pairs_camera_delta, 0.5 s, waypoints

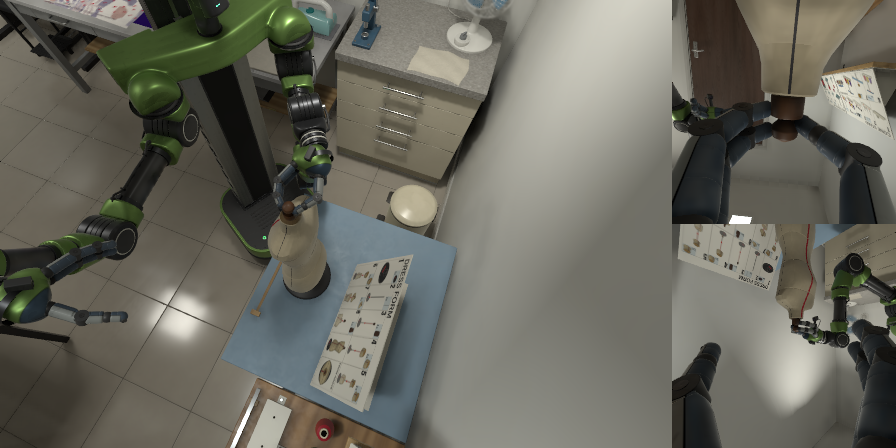R -401 102 603, 81 -11 58, -43 -78 46, 126, tips 0 -73 146, 12 72 147, -12 71 147. L -101 -38 734, -42 89 -19, 90 39 -18, 18, tips 0 18 144, 12 -18 146, -12 -16 146. Base. Camera 1921, 1 -42 -91

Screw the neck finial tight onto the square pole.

R: position x=+0 y=+0 z=+0 thumb thumb_x=+0 thumb_y=+0 thumb_z=+0 index index_x=+0 index_y=+1 index_z=+0 middle middle_x=+0 middle_y=+0 middle_z=+0 | L: position x=+7 y=+2 z=-1 rotation rx=+0.0 ry=+23.0 rz=+49.4 grip=-14 thumb thumb_x=+0 thumb_y=-20 thumb_z=-8 index index_x=+0 index_y=+20 index_z=-7 middle middle_x=+0 middle_y=+16 middle_z=-6 | base forward=+0 left=+0 turn_left=+0.0
